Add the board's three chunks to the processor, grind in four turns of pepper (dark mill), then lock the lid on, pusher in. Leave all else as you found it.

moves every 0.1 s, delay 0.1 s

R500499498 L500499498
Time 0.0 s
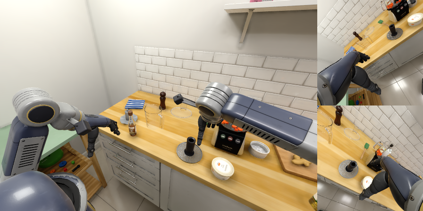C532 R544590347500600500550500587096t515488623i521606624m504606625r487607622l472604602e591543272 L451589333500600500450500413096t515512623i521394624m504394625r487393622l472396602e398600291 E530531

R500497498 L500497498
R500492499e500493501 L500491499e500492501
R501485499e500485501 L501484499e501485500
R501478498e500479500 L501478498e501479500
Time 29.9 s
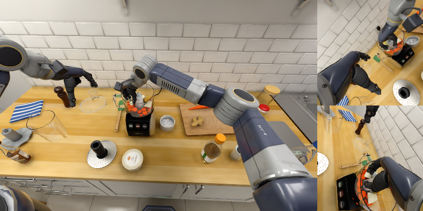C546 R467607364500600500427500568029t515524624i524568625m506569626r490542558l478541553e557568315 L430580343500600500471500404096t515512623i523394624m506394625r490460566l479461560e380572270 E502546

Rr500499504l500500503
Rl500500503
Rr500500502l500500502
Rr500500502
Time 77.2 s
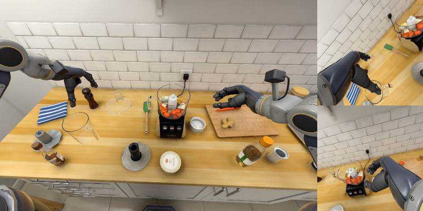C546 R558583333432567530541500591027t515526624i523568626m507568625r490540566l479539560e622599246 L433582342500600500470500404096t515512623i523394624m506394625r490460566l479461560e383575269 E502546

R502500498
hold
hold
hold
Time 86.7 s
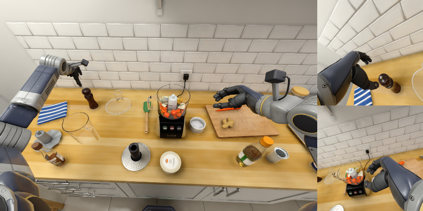C546 R558583333432567531541500591027t515526624i523568626m507568625r490540566l479539560e622599246 L392608404491597522535524409071t515496625i523410625m506410625r490460566l478461560e398581292 E502546

hold
hold
hold
hold
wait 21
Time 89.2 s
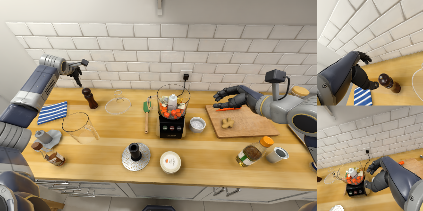C546 R558583333432567531541500591027t515526624i523568626m507568625r490540566l479539560e622599246 L392608404491597522535524409071t515496625i523410625m506410625r490460566l478461560e398581292 E502546

hold
hold
hold
hold
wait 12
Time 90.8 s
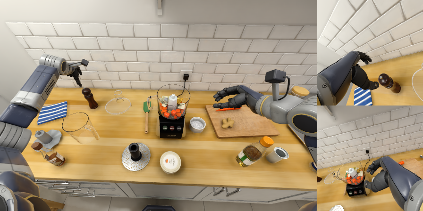C546 R558583333432567531541500591027t515526624i523568626m507568625r490540566l479539560e622599246 L392608404491597522535524409071t515496625i523410625m506410625r490460566l478461560e398581292 E502546

L500511499e501503500
L500523500t500498500i500503500m500503500e502508499
L499529500t500496500i500502500e504512499
L500529500t500498500i500502500e505513499
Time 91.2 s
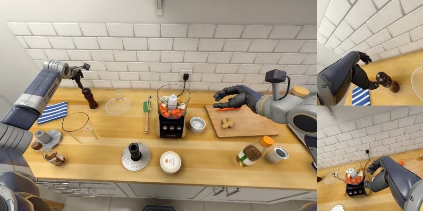C546 R558583333432567531541500591027t515526624i523568626m507568625r490540566l479539560e622599246 L391614405491597522535524409068t515495625i523412625m506411625r490460566l478461560e398582291 E502546

L500527499t500495500i500503500m500503500e505512499
L500525498t500488499i500507500m500507499r500500497l501500497e505512499
L500522498t500501500i501500500m500499500r500499500l501500500e504509500
L501520499i500497500m500497500r500500501
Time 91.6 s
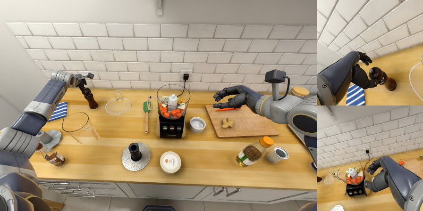C546 R558583333432567531541500591027t515526624i523568626m507568625r490540566l479539560e622600246 L391627405491597522535524409054t515487624i523417625m506417625r490460564l479461558e400588290 E502546

L500511499t500508500
Lt500503500
L500499499
Lt500496500i500504500m500504500
Lt500489500i500512500m500512500
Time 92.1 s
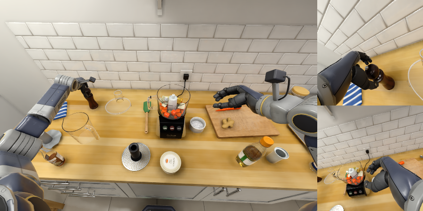C546 R558583333432567531541500591027t515526624i523568626m507568625r490540566l479539560e622599246 L391631405491597522535524409066t515494625i523413625m506413625r490460566l479461560e401590290 E502546

Lt500489500m500512500
Lt500490500i500512500m500512500
Lt500499500i500505500m500505500
Lt500499500i500501500m500501500
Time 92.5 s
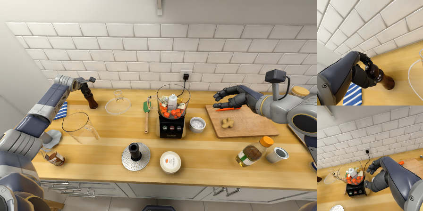C546 R558583333432567531541500591027t515526624i523568626m507568625r490540566l479539560e622599246 L391631405491597522535524409045t515485625i524425626m506425625r490460566l479461560e401590290 E502546

Lt501489498i500504499m500503499r500499498l500500498
Lt501480496i499508498m500507497r500500497
L501498498t501478496i499510498m500509497r500500497l501500497
L501491499t501478496i499513498m500512497r500500497
L500483499r500500497l501500497
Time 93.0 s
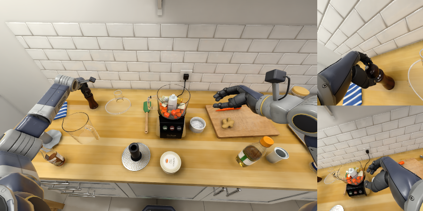C546 R558583333432567531541500591027t515526624i523568626m507568625r490540566l479539560e622599246 L391631405491597522535524409042t515483624i524425625m506426625r490460564l479461557e401590290 E502546

L500477499t502478495r500500497
L501476498r500500497l500500498
L501477498r500500497l500500498
L500481498
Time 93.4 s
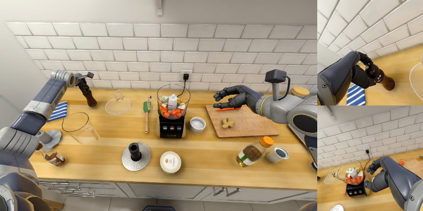C546 R558583333432567531541500591027t515526624i523568626m507568625r490540566l479539560e622599246 L391623405491597522535524409041t515483624i524426626m507427625r491460560l479461554e400587291 E502546

L500489498
Lr499499498l500499499
hold
hold
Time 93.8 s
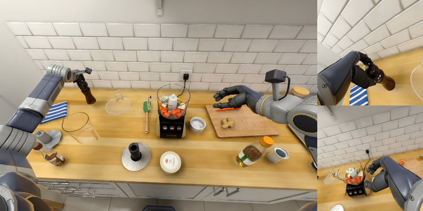C546 R558583333432567531541500591027t515526624i523568626m507568625r490540566l479539560e622599246 L391618405491597522535524409041t515483624i524426626m507427625r490460558l479461552e399585291 E502546

Lt503477495i498512497r500498499l500499499
hold
hold
hold
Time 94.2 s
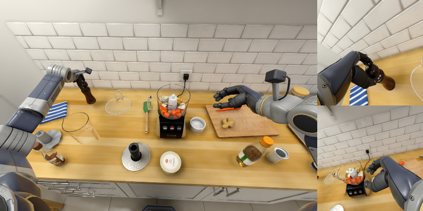C546 R558583333432567531541500591027t515526624i523568626m507568625r490540566l479539560e622599246 L391618405491597522535524409041t516483624i524426626m507427625r490458556l478459551e399585291 E502546

hold
hold
hold
hold
hold
hold
Lt501478496r500499499l500499500
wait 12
